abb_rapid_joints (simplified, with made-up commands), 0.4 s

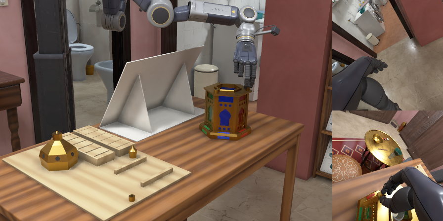R joints -9 51 13 32 -47 -90 102, 601 -275 182, 0 -1 -100, -13 -99 1, 7, tips 17 36 125, 23 53 124, 5 62 127, -10 43 56, -22 42 51. L joints 80 20 -11 119 9 -102 -4, 244 549 355, 0 0 -100, -50 -86 0, 96, tips 15 12 123, 21 -106 124, 4 -106 125, -13 -107 122, -28 -104 102. Torso joints 792. Base. Camera 283 -1621 553, 3 94 -33, 100 -3 1
T_ROB_R: MoveAbsJ [-9.4,51.3,13.3,32.1,-47.0,-90.1,102.2], v10, fine, tool0;
T_ROB_R: g_MoveTo 6.7;
T_ROB_R: Set_thumb [16.5,35.7,124.5];
T_ROB_R: Set_index [23.0,53.0,124.3];
T_ROB_R: Set_middle [5.3,61.9,126.9];
T_ROB_R: Set_ring [-10.1,42.5,56.0];
T_ROB_R: Set_little [-21.9,41.5,50.8];
T_ROB_L: MoveAbsJ [79.5,20.0,-10.8,119.4,9.0,-102.1,-3.6], v10, fine, tool0;
T_ROB_L: g_MoveTo 96.0;
T_ROB_L: Set_thumb [15.1,12.0,123.1];
T_ROB_L: Set_index [21.1,-105.7,124.2];
T_ROB_L: Set_middle [4.0,-106.2,125.3];
T_ROB_L: Set_ring [-12.5,-106.9,121.5];
T_ROB_L: Set_little [-28.1,-104.4,102.2];
Set_torso [791.7];
Set_base [0.0,0.0,0.0];

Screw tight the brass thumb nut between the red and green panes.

T_ROB_R: MoveAbsJ [-7.9,32.8,9.0,62.0,-36.3,-74.0,58.8], v300, fine, tool0;
T_ROB_R: g_MoveTo 16.2;
T_ROB_R: Set_thumb [16.0,32.0,124.6];
T_ROB_R: Set_index [23.1,61.5,125.3];
T_ROB_R: Set_middle [5.8,64.0,126.5];
T_ROB_R: Set_ring [-10.1,40.3,62.3];
T_ROB_R: Set_little [-21.5,39.9,55.4];
T_ROB_L: MoveAbsJ [79.3,20.1,-10.9,119.3,8.7,-102.0,-3.3], v10, fine, tool0;
